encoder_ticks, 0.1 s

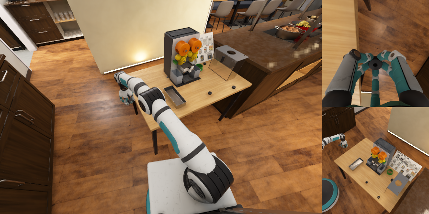R joints -28 71 41 0 68 -33, 715 344 58, 0 0 -100, 49 87 0, 27, tips 0 -22 145, 20 -7 146, 13 17 146, -13 18 146, -20 -7 146. Torso joints 603. Base. Head -9 52. Camera 18 178 823, 61 -9 -78, -15 -99 0
1733,2859,2510,2045,2819,1672,27,0,-22,145,20,-7,146,13,17,146,-13,18,146,-20,-7,146,603,0,0,2048,1950,2635

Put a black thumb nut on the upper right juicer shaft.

1733,2860,2508,2046,2820,1672,12,0,-2,133,-7,-1,128,-6,-7,126,4,-5,128,8,3,127,603,4,-63,2081,1951,2635
